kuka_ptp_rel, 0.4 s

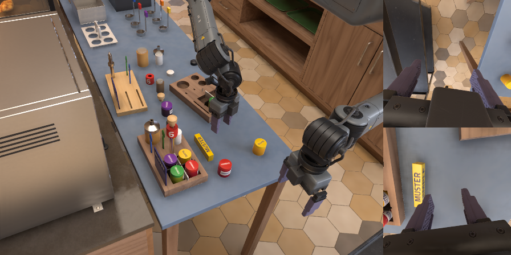R joints 46 23 -94 99 -72 -43 48, 275 -66 91, 0 0 -100, -93 -37 0, 52. L joints -29 -5 10 129 4 -99 -15, 255 298 179, 0 0 -100, 0 -100 0, 94. Torso joints 628. Base. Camera 698 591 851, -30 -64 -71, -92 38 5

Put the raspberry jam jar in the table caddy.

R: PTP_REL {A1 1.28, A2 -17.10, A3 1.58, A4 -18.26, A5 -1.71, A6 2.22, A7 -1.39}
L: PTP_REL {A1 -0.05, A2 0.01, A3 -0.11, A4 0.00, A5 -0.01, A6 0.03, A7 0.11}
